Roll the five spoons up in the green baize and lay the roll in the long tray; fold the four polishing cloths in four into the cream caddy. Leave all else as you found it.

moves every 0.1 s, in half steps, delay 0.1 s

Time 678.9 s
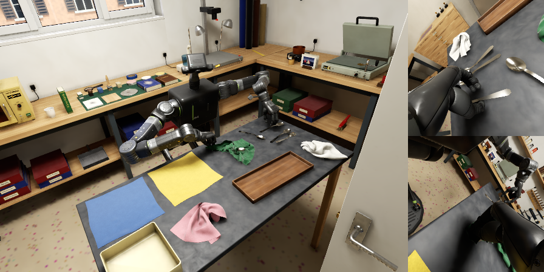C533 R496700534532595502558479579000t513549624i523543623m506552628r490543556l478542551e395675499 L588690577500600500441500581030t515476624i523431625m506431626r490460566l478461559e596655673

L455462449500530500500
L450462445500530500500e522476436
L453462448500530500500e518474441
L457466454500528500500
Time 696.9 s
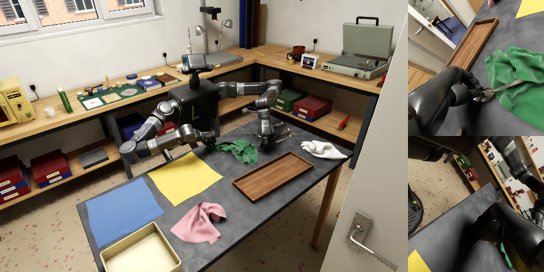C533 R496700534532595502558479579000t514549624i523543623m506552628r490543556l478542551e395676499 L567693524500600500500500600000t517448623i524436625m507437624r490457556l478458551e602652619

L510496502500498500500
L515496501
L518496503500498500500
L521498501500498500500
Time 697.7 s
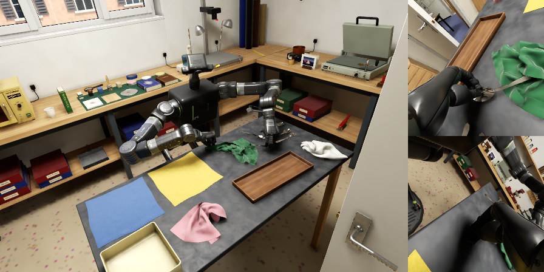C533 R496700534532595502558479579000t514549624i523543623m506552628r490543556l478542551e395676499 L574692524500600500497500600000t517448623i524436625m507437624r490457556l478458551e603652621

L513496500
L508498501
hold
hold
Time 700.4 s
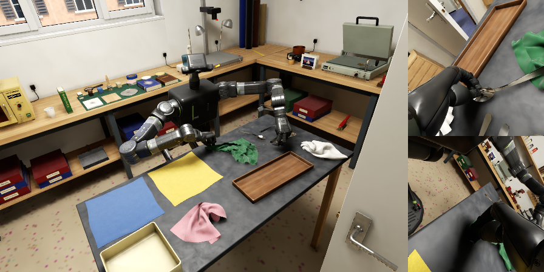C533 R496700534532595502558479579000t514549624i523543623m506552628r490543556l478542551e395675499 L590691524500600501491499600000t517448623i524436625m507437624r490457556l478458551e603652624

L555494519498480499500
L560494527500474500500
L560494533500468500500
L562496538501466498500e502492535
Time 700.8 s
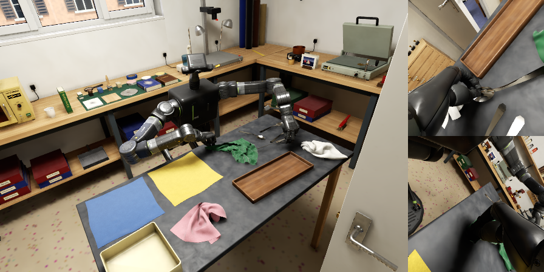C533 R496700534532595502558479579000t514549624i523543623m506552628r490543556l478542551e395675499 L603691529500600500474500596000t517448623i524436625m507437624r490457556l478458551e604653630

L563498543501464498500e501494537
L562500545500464500500e501498532
L561502547500462500500e500500534
L558504550500464500500e499502536
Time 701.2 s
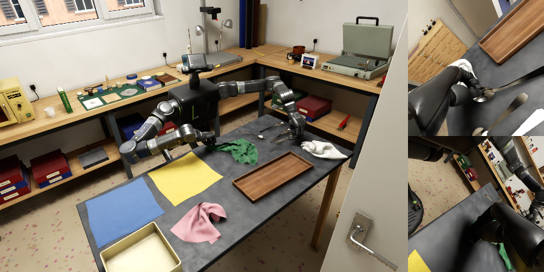C533 R496700534532595502558479579000t514549624i523543623m506552628r490543556l478542551e395675499 L616691537500600500450500587000t517448623i524436625m507437624r490457556l478458551e604652637

L551506547500468500500e499502532
L542510541500472500500
L530512528501480498500
L519512518501488498500
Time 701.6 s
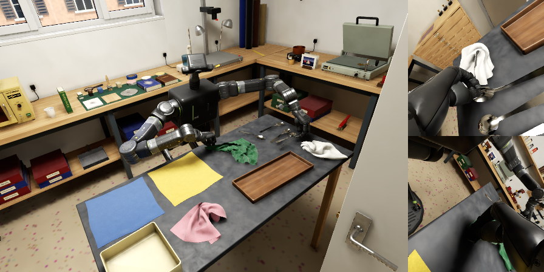C533 R496700534532595502558479579000t514549624i523543623m506552628r490543556l478542551e395675499 L625693545500600500435500576000t517448623i524436625m507437624r490457556l478458551e604653643

L507512509501494498500
L502512505
L497508501
L498504499
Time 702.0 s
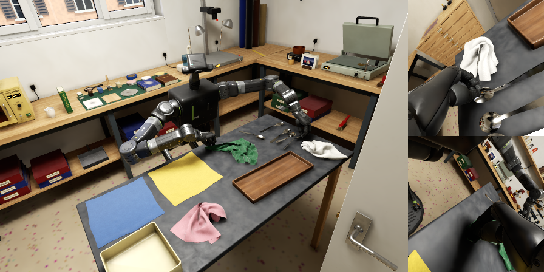C533 R496700534532595502558479579000t514549624i523543623m506552628r490543556l478542551e395675499 L626696547500600500433500574000t516447623i524437625m507437624r490457556l478458551e604654643

hold
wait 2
Lt501489496i499506499m499506498
Lt501500500i500501500m500501500
Lt500501500i500499500m500499500
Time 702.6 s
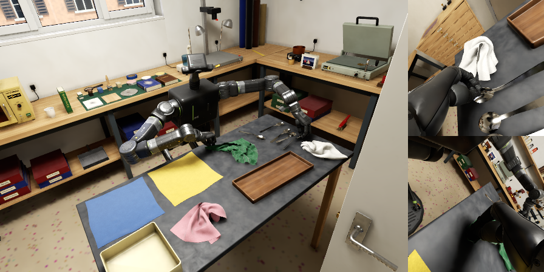C533 R496700534532595502558479579000t514549624i523543623m506552628r490543556l478542551e395675499 L626696546500600500433500574000t516448623i524437625m507437624r490457556l478458551e604654643

Lt500501500i500498500m500498500
Lt500501499i500497499m500498499
Lt500502499i500497500m500497500
Lt499515499i500492500m500492500r500501504l500502503
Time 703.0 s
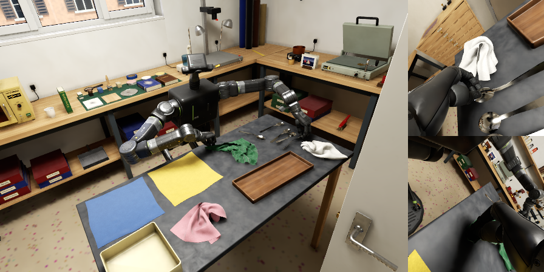C533 R496700534532595502558479579000t514549624i523543623m506552628r490543556l478542551e395675499 L626696546500600500433500574000t516450623i524434625m506435625r490457556l478458551e604654643

Lt499524501i500489501m500489501
Lt499522501i500491500m500492500r500502507l501502506
Lt499514501i500497500m500497500l500500504
Li500502500m500502500r500500503l501500503
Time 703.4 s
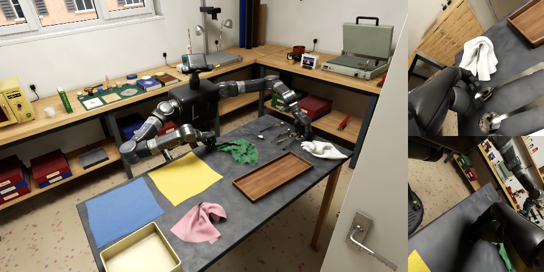C533 R496700534532595502558479579000t514549624i523543623m506552628r490543556l478542551e395675499 L626696546500600500433500574030t516469624i524424625m506425625r490458560l478460554e604654643

Li500504500m500503500r500500502l500500502
Lt500501500i500504500m500504500r500500502
Li500504500m500504500l500500502
Li500504500r500500502
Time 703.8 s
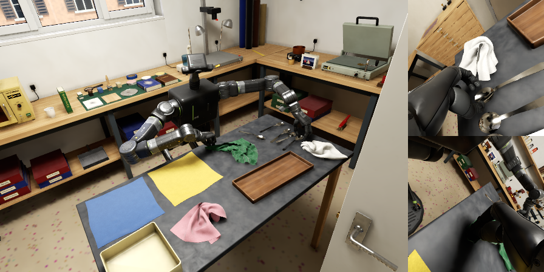C533 R496700534532595502558479579000t514549624i523543623m506552628r490543556l478542551e395675499 L626696546500600500433500574033t515475624i524427625m506427625r490459564l478460558e604654643

Lm500502500r500501501
Ll501501501
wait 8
R496508500499500502500 L497492501
R496504500499500504500 L497486501
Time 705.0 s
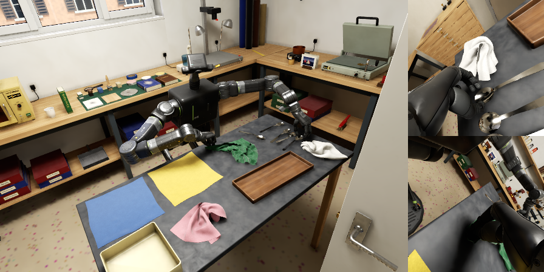C533 R496700534532595502558479579000t514549624i523543623m506552628r490543556l478542551e395675499 L626696546500600500433500574029t515475624i524431625m506430625r490460566l479461560e604654643

R497500501498500506500 L497478501
R497492501500502506500 L492472503
R496484499498504510500 L483464504500502500500
R496474499499508515500t506533482i494488494m497478486 L466460504500504500500
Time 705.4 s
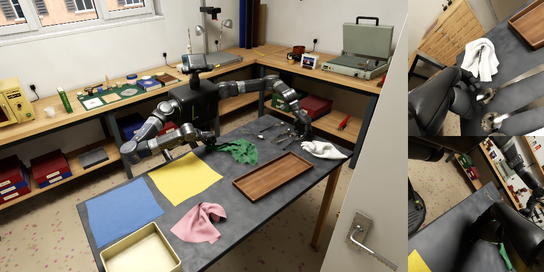C533 R496699534528596501559482579000t514549624i523543623m506552628r490543556l478542551e397675498 L626692547500600500433500574029t515475624i524431625m506430625r490460566l479461560e604652644

R497468497499512519500t505527486i495490495m498480488r499501500 L449458504500506500500
R496464494500514522500t505530484i495488494m497479487 L436456506500508500500
R495460492501516526500t506534480i493486492m497477485 L425454506500510500500
R493462491502518524500t506536479m497476484 L419458506499512502500e497478501
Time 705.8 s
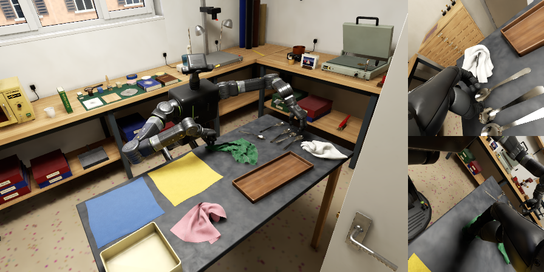C533 R495693533515599499567491574000t514549624i523544624m507552628r490543556l478542551e404671495 L616684548501600500436501577029t515475624i524431625m506430625r490460566l479461560e604650645

R495466492500518522500i494485491 L414464506499514502500
R494474493501514515500i494486492 L411474509502514501500
R496480494500510511500 L409484509502516501500
R496488494502508505500t502493501i501507503m500499498r500499502l501499502 L409490509500518500500
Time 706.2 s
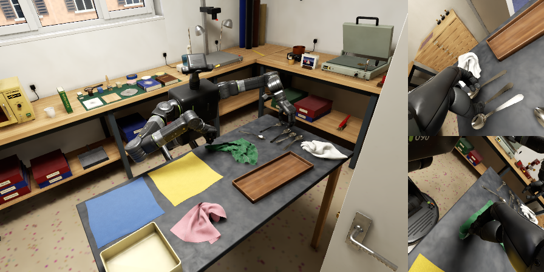C533 R494688531502600499575499567000t514550623i523543623m506552628r490543556l478542551e407667493 L601678549500600500442500582029t515475624i524431625m506430625r490460566l479461560e603647645

R495492496501506503500t502492500i502507502m499499498r500498505l501498505 L408496510500520500500
R494494498500506500500i502506502m499499498r500498507l501498506 L408496512500520500500
R494492498t502494500r500498506l500499505 L408498512501520503500
R494494498500504500500t503498500i503505502 L407498510501520503500e500486478
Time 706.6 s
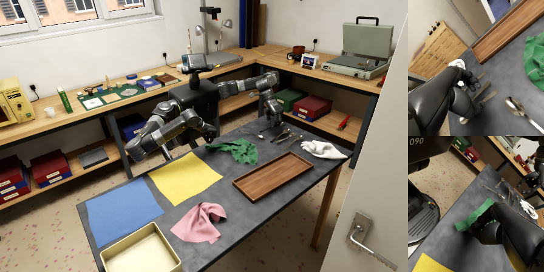C533 R493686530500600500578500563000t513546622i523545624m505553627r490541560l479540555e407666493 L583677551501600500453501588029t515475624i524431625m506430625r490460566l479461560e603646643

R495494496500504500500t502500500i503504502m500497499r500500501 L407498510500520500500e499484474
R496494499500506500500t502500500r500501499l501500499 L411498509500518500500e500484472
R496494499r500501498l501500498 L419498510500516500500e499486470
R496496499500504500500t501499500r500500498 L437498508501512503500e500488477
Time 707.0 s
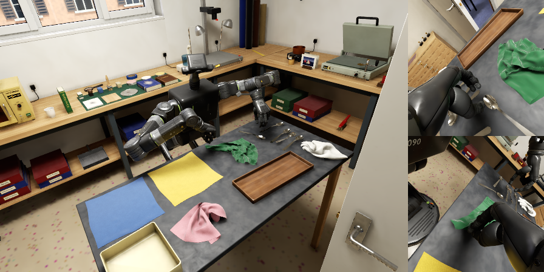C533 R492685529500600500580500560000t514547622i525546624m505553627r490541563l479540557e406665493 L564677553501600500466500594029t515475624i524431625m506430625r490460566l479461560e603643637

Ri501503501r500500498 L457500507501510503500
L475500503
R499496502l500501499 L489498502
hold
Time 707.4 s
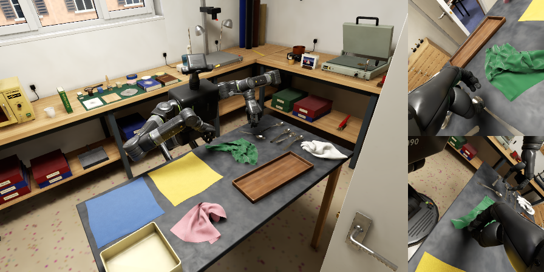C533 R492685529500600500581500559000t514545622i526549625m505552627r490541561l479540556e405665493 L556677554500600500472500596029t515475624i524431625m506430625r490460566l479461560e603641635

hold
Ri500499500
B499500500
Ri499499500 B490497500
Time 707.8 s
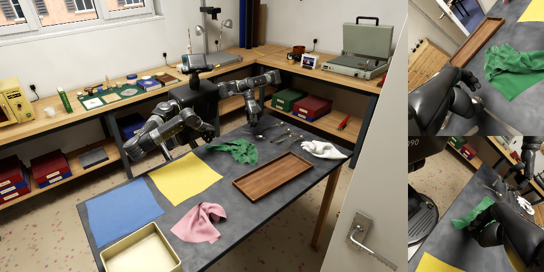C533 R492685529500600500581500559000t514545622i526550626m505552627r490541561l479541555e405665493 L555677554500600500472500596029t515475624i524431625m506430625r490460566l479461560e603641634

B476493500
Ri499499500m500498499 L493494506499500497500 B464490500
L488492508 B461490500
L494496504 B469492501
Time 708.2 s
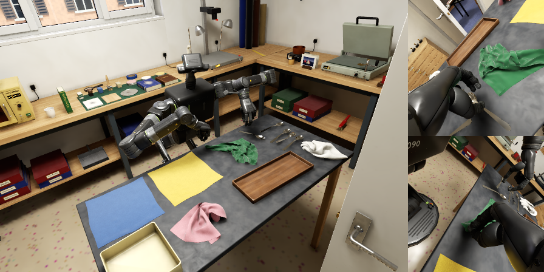C533 R483685536499600500581500559000t514545622i526549625m505552627r490541561l479541555e398665499 L547677561500600500472500596029t515475624i524431625m506430625r490460566l479461560e596641640

R506502496500500500500 B485496501
hold
hold
hold
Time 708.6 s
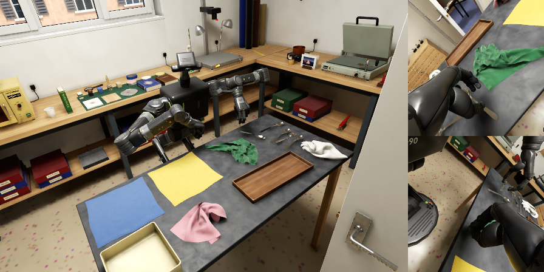C533 R478685540500600500581500559000t514544622i525549625m505552627r490541561l479541555e391665504 L542677565500600500472500596029t515475624i524431625m506430625r490460566l479461560e589641646

Rm500498499
hold
hold
Rt500502500i499499500
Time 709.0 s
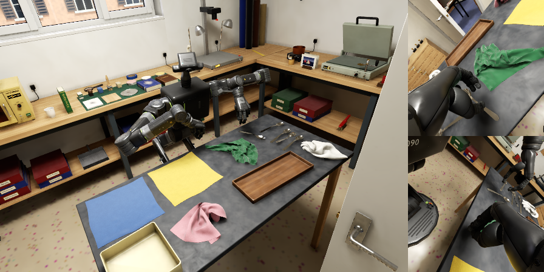C533 R478685540500600500581500559000t514544622i525549625m505552627r490541561l479541555e392665504 L542677565500600500472500596029t515475624i524431625m506430625r490460566l479461560e589641646

hold
hold
hold
hold
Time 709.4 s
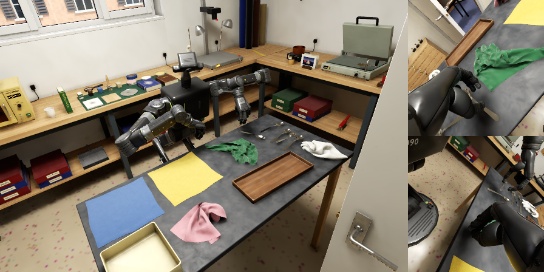C533 R478685540500600500581500559000t514545623i525549625m505552627r490541561l479541555e392665504 L542677565500600500472500596029t515475624i524431625m506430625r490460566l479461560e589641646

Lt500504501i500495501m500499500r500500501
Lt500514503i499484503m500490502r500503509l500500502
Lt500527501i498474501m499477502r498490538l501500523
Lt500531499i497473499m498473502r495458554l497479545
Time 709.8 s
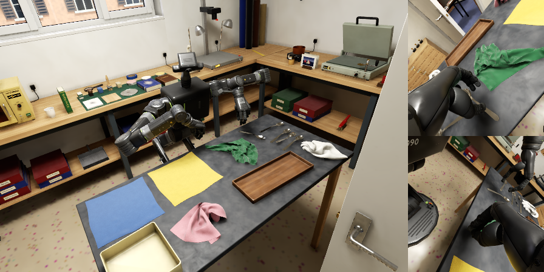C533 R478685540500600500581500559000t514545623i525549625m505552627r490541561l479541555e392665504 L542677565500600500472500596055t515488626i523416628m506421627r490463578l480463565e589641646

Lt500524496i498478496m498473498r497439545l491446543
Lt500514497i499488497r498446520l491436520
Rt501501499 Lm499491498r502472502l496457501
Lr501485498l500480493
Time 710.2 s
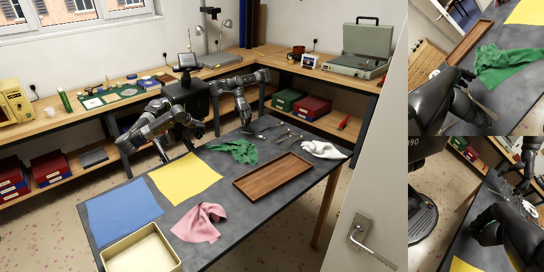C533 R478685540500600500581500559000t514545622i525549625m505552627r490541561l479541555e392665504 L542677565500600500472500596096t515512623i521396625m504394625r487401623l471402605e589641646

hold
hold
Rt501500500i501502501 Ll500497498
Rt500488503i502513503m500506501r500500502l501499501
Rt499471504i501533503m501527504r500498525l502495513
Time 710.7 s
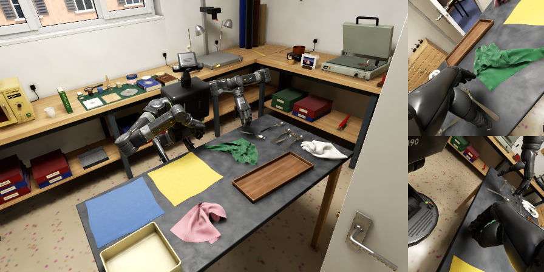C533 R478685540500600500581500559000t514545622i525550626m505552627r490541561l479541555e392665504 L542677565500600500472500596096t515513623i521396625m504394625r487393622l473399604e589641646

Rt498453502i499547501m499540504r497524556l501504538
Rt500454498i497540498m498547499r496552558l496535552
Rt501467496i496525497m498531496r497562536l492565535
Ri496514497r500543509l493560511
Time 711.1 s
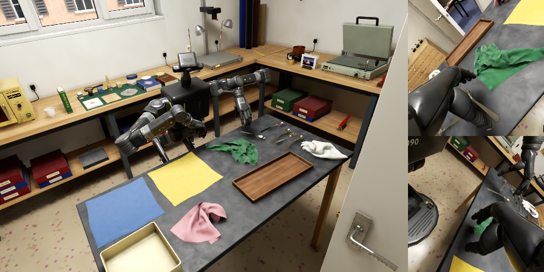C533 R478685540500600500581500559072t513503626i525591628m505589631r488558614l479542593e392665504 L542677565500600500472500596096t515513623i521396625m504394625r487393622l473399604e589641646

Ri498508497m500506497r501518499
Rt501499500i498506498m500502498r501511498l499512495
hold
Rr500505499
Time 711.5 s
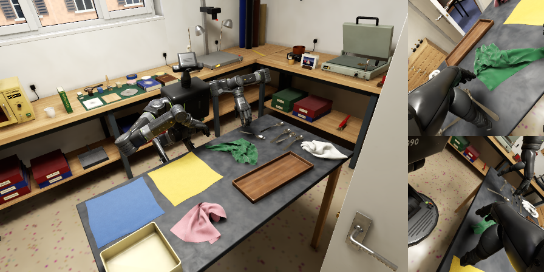C533 R478685540500600500581500559096t515487622i521603625m504606626r487602623l472602604e392665504 L542677565500600500472500596096t515513623i521396625m504394625r487393622l473399604e589641646

Rt500509502i500497501m500497500r500498500l500498501 Lt500492502i500502501m500503500r500503500l499504502
R502498501500504500500t500514502i500490501m500492500r500491500l500494503 L499500497500498500500t500486501i500508500m500509500r500508500l500508504
R506498502500508500500t500516501i500488501m500488500r500488500l500492504 L500500496500496500500t500484501i500511500m500512500r500512500l500512505
R512500502500516500500t500512500i500489500m500488500r500489500 L500504489500494500500t500488500i500511500m500512500r500511500l500512503
